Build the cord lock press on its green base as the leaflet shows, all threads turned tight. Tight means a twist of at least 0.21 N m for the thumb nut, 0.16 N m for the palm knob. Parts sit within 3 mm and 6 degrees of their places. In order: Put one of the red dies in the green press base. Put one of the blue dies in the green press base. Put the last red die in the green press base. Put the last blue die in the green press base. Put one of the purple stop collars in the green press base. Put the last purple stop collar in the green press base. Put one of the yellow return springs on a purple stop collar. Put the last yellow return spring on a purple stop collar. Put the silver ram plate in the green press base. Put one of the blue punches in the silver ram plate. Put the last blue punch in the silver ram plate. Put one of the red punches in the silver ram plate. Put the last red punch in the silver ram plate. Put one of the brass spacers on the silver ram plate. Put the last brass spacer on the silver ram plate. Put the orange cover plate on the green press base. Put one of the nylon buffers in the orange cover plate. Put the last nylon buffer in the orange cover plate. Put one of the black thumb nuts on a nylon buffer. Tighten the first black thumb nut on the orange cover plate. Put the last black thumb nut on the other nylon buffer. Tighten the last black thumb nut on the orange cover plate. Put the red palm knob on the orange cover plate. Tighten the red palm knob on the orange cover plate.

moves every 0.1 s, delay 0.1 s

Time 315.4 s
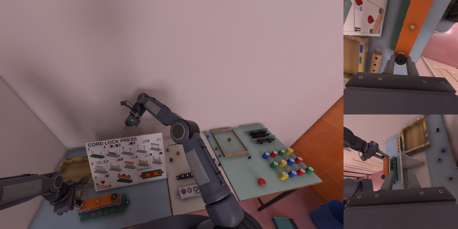C540 R431633367442566452484549586036e515591335 L392674297500600500532500405028e402550255

L502499500500558500500
L502499500500557500500
L502499500500556500500
L502499500500547500500
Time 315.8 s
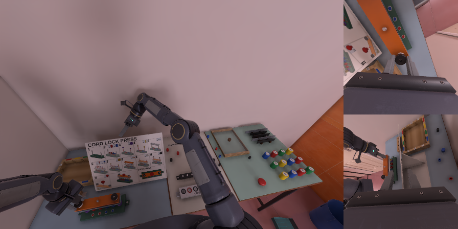C540 R431633367442566452484549586036e515591335 L392674297500600500453500412028e399551252

L502499500500537500510
L502499500500521500509
hold
L502499500500502500500
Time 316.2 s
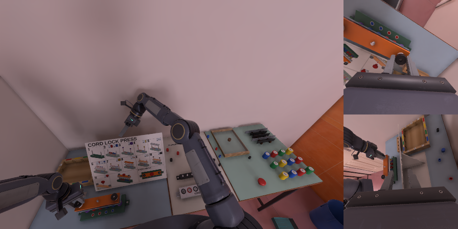C540 R431633367442566452484549586036e515591335 L392674297500600500416500446028e397552251

L501499499500499500500
L500499499500488500500
L500499499500475500500
L501499499500461501500
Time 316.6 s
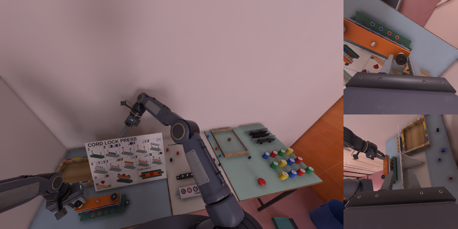C540 R431633367442566452484549586036e515591335 L393674297501600500418501442037e397552251

L501499499500450501500
L501499499500446500500
L501499499500444500500
L501499500500443500500
